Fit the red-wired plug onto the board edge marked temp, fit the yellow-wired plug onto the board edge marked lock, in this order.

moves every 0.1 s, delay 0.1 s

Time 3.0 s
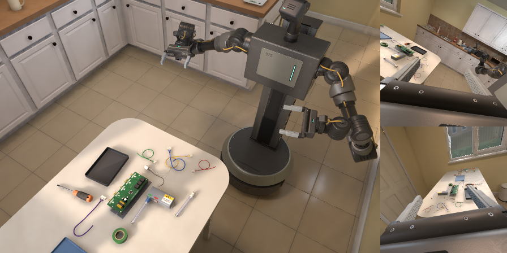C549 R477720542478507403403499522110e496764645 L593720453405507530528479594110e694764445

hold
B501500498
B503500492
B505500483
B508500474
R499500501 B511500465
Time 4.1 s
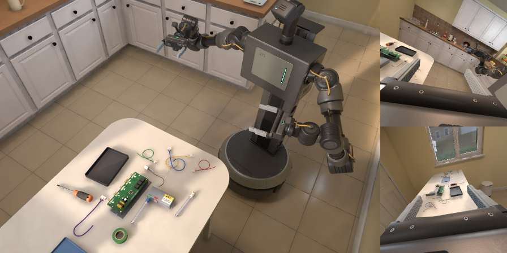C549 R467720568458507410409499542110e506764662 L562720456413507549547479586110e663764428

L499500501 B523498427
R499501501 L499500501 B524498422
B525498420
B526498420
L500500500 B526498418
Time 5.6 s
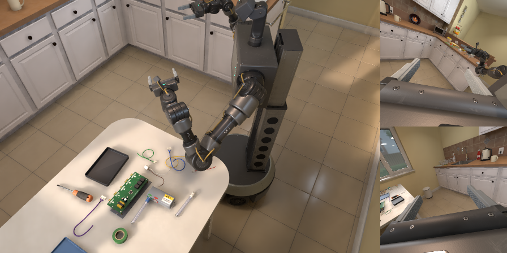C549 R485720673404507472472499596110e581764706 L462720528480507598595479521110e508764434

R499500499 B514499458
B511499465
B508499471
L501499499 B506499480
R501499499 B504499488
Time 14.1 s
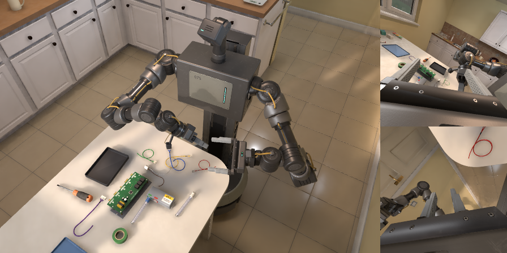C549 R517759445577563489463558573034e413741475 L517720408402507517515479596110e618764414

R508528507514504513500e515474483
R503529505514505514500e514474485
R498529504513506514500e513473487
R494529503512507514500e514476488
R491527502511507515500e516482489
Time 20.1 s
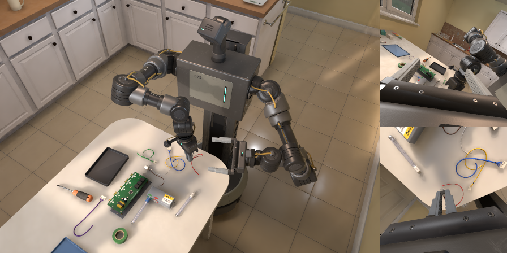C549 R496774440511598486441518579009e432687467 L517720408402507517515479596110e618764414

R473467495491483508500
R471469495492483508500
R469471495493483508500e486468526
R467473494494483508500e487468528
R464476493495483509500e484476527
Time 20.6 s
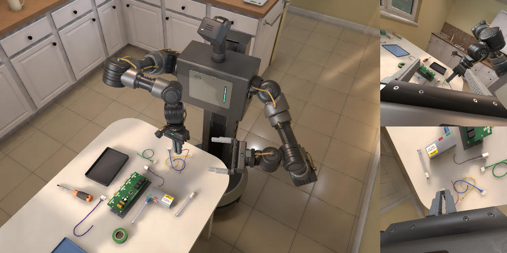C549 R483759438504597475420519558009e426675476 L517720408402507517515479596110e618764414

R462479494497483509500e480487525
R459482493497483509500e479491524
R458485493497482509500
R458489493497482510500
R458492493497483511500
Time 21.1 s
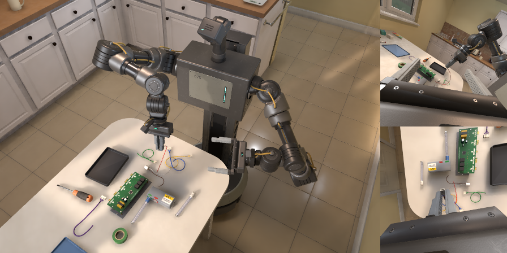C549 R464749434499595469405508529009e416667489 L517720408402507517515479596110e618764414

R459495492496484511500
R459498491496484511500
R458502492497483511500
R458505492499483512500
R460509492500484512500e487507509
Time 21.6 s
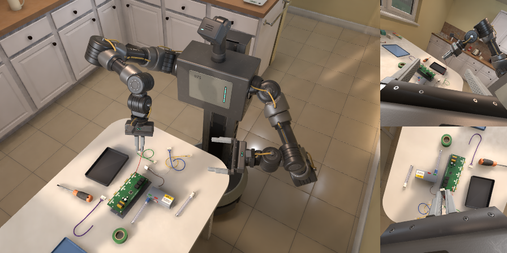C549 R443747430491592462400491500009e406669498 L517720408402507517515479596110e618764414

R461513492502484511500e490508506
R464517493505484510500
R466521494508484509500
R469524494510485508500
R472526495511485507500
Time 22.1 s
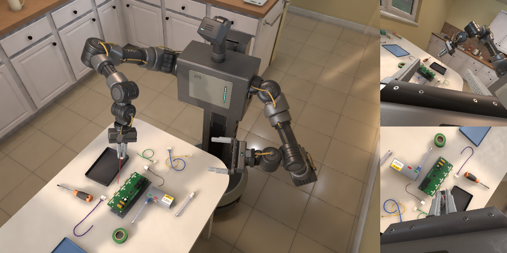C549 R422755426485593466409474468009e401676499 L517720408402507517515479597110e618764414

R476529495512485507500
R480531496513486506500
R484533496514486505500
R487534497514486504500
R490534497514487503500
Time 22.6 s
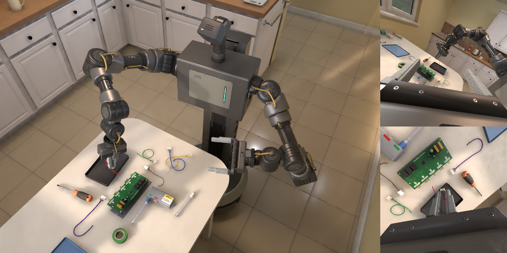C549 R412769424483597481422475443009e403682491 L517720408402507517515479597110e618764414

R493535498515487503500
R496535498515487503500
R498535499515487503500
R500534499514489502500
R502532499512490501500
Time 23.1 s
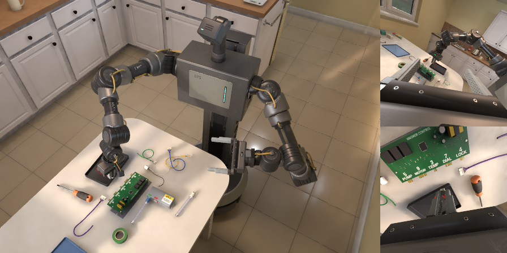C549 R408787423480598503439490422009e414693476 L517720408402507517515479597110e618764414

R504526498508493501500
R505519497504496501500
R504511497
R503506498
R502502499500500500500
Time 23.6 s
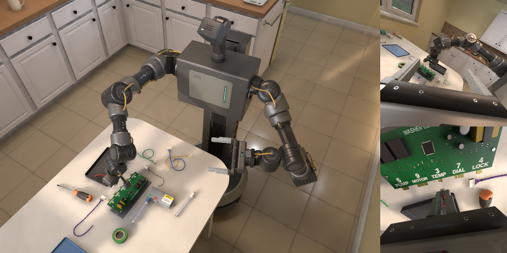C549 R410799422478597513448500415009e423703467 L517720408402507517515479596110e618764414

hold
hold
hold
R503500498
R507501495
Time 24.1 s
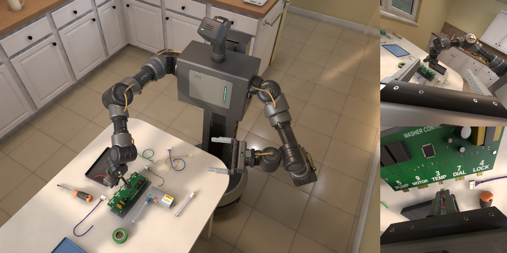C549 R411800421478597513448500415009e424703467 L517720408402507517515479596110e618764414

R507501495
R504500497
R503499498
R503499498
R503500498
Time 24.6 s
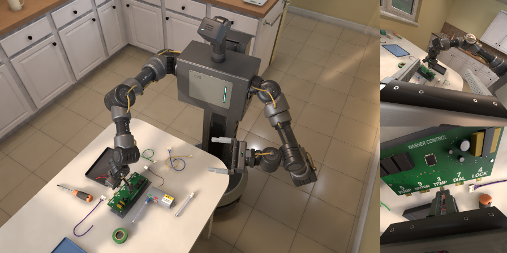C549 R413800419478597513448500415009e426704465 L517720408402507517515479596110e618764414

R503500499
R502500499
R502500499500500499500
R502500499
R502499499
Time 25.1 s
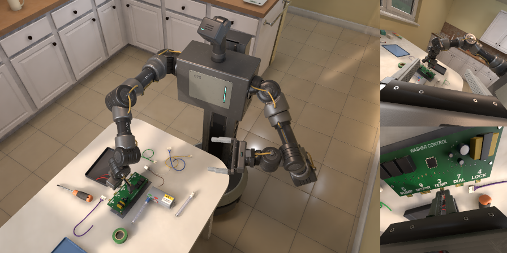C549 R414800419478597514448500415009e427704465 L516720408402507517515479596110e618764414

R502499499
R502499499
R503499499
hold
R503500499
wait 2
R504500498
R505500497
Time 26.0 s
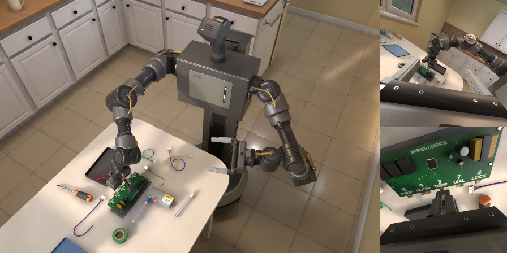C549 R414800419478596514447500415009e428704464 L516720408402507517515479596110e618764414

R506500497
R506500497499499498500
R507500496
R507500496
R506499497500500500500
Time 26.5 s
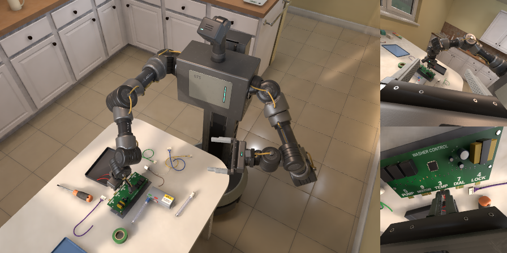C549 R415800418478597514448500415009e428705464 L516720408402507517515479596110e618764414

R506499497500500501500
R504499499
R502500500499500498500
R501500500
hold
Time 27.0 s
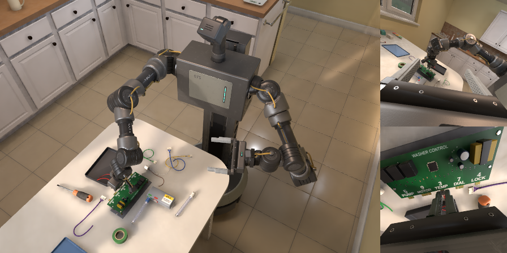C549 R415799418477596514447500415009e429705464 L516720408402507517515479596110e618764414

hold
R501499500
R500500501
hold
hold
hold
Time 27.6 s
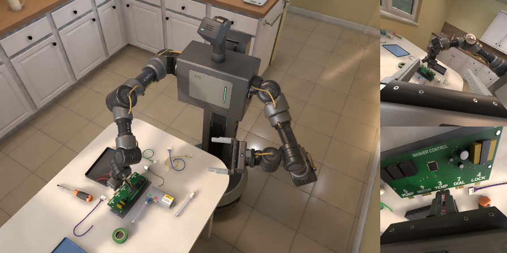C549 R415800418478597513448500415009e428704464 L517720408402507517515479596110e618764414

R499499501
hold
hold
R499499501500500500510
hold
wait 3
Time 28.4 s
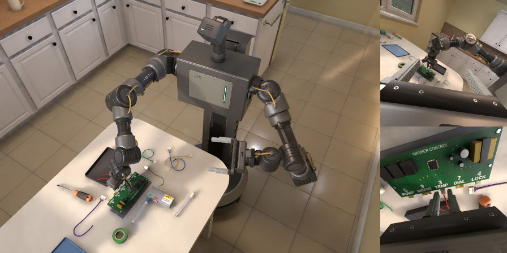C549 R415799418479597513448500415019e427704464 L517720408402507517515479596110e618764414

hold
R500498500
R500494501
R501486502499499500500
R503479503498498499500
R511475506495496498500
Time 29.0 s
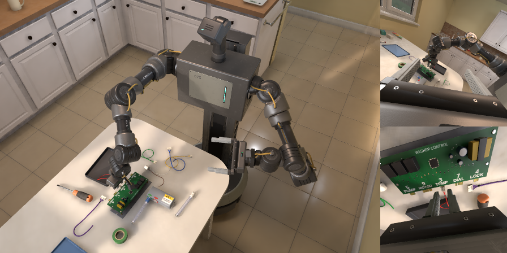C549 R415796419478597512448499414019e427702465 L517720408402507517515479596110e618764414

R520473509491494496515
R530474513488492495500
R537477516486491494500
R543482520486490494500
R546486522489491494500
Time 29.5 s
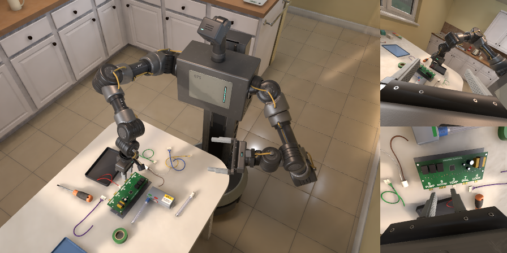C549 R430783426486598489460484410034e412687480 L517720408402507517515479596110e618764414

R549490525493491494500
R549493527498491494500
R549497529503491494500
R550500530507491494500
R550503530508492495500e517497487
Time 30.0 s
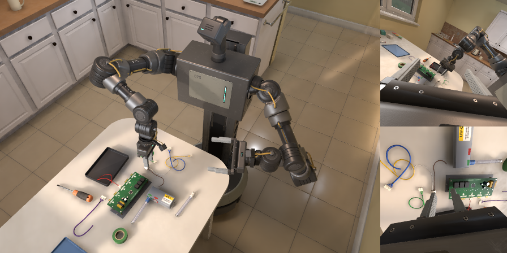C549 R453779438496599484472484405034e411684483 L517720408402507517515479596110e618764414

R549505530508491495500e520499485
R548508530507491495500e519503484
R548511530507491494500
R548514529506491493500
R546518528505490492500
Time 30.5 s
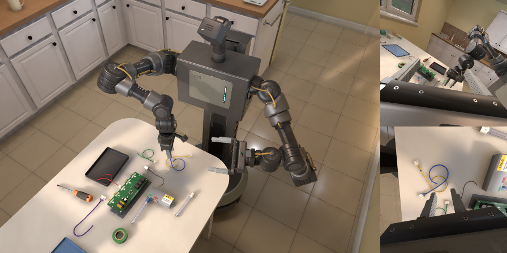C549 R477783453507600496486497401034e420685475 L517720408402507517515479596110e618764414

R545522526502490490500
R540526523500491489500
R531528517499494490500
R521529512500496492500e502534491
R511522507500498495500
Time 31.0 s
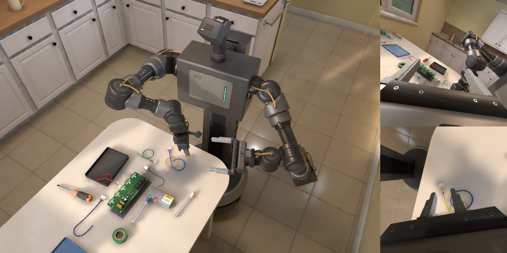C549 R497797465524597501501500400034e426702466 L517720408402507517515479596110e618764414

R504514503
R501507500
hold
hold
hold
R499502501
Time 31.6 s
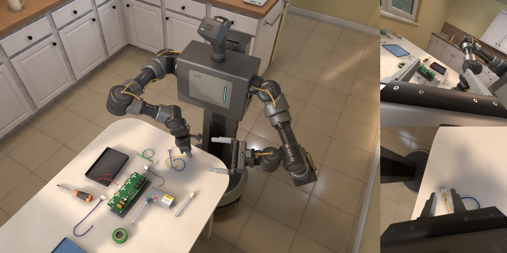C549 R499801465526597501502500400034e426706465 L517720408402507517515479596110e618764414

R499505501500500500492
R499508500
R499510499500501500486
R499510500
R499508501
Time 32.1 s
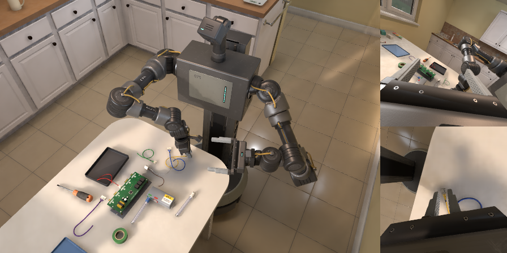C549 R498804465526597501501500400020e425709465 L517720408402507517515479596110e618763414

R500505500
R500504499
R500502500
hold
hold
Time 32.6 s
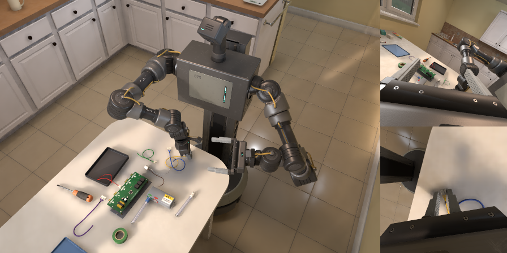C549 R498806465526597501501500400020e425712465 L517720408402507517515479596110e618763414

R500500500500500500480
hold
hold
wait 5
R501500501
R503499503
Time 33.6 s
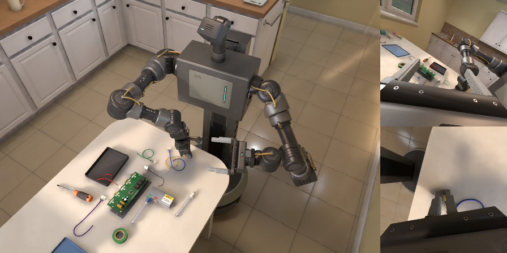C549 R498806465526597501501500400012e425712465 L517720408402507517515479596110e618763414

R506498506
R509497509
R512498513
R515499515
R516499515
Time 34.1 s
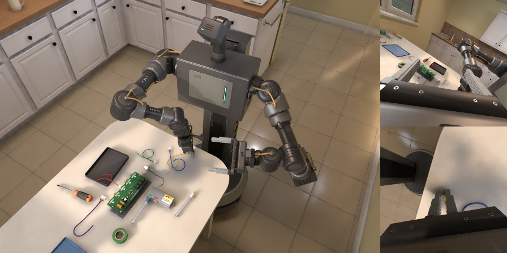C549 R503806470525597500501500400012e430712462 L517720408402507517515479596110e618763414

R517499516
R517499517e524497491
R516499517
R515499515
R514499513
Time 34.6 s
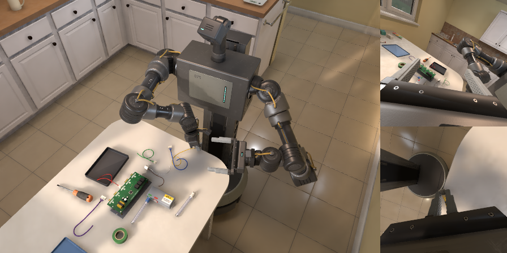C549 R510805478525597500501500400012e440711458 L517720408402507517515479596110e618763414

R511499510
R507499507
hold
R501500501
hold
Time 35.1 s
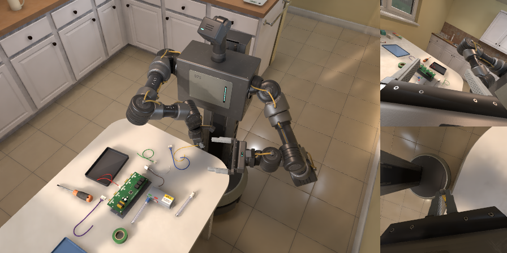C549 R515805481526597501501500400012e447711456 L517720408402507517515479596110e618763414

hold
R500496500
R500489500
R499476500500501501500
R498464500500502503500
R498453500500503505500
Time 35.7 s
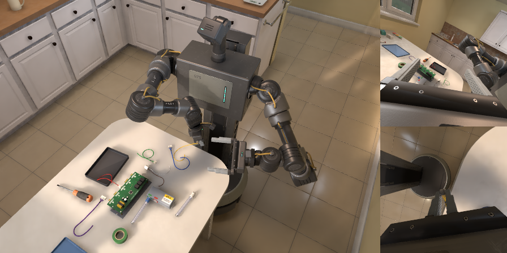C549 R514796481524597500499500400012e448702457 L516720408402507517515479596110e618764414

R498447500500503506500e511434517
R496443499500504507500
R492444497501504507500
R487446493501504507500
R482450488501504506500
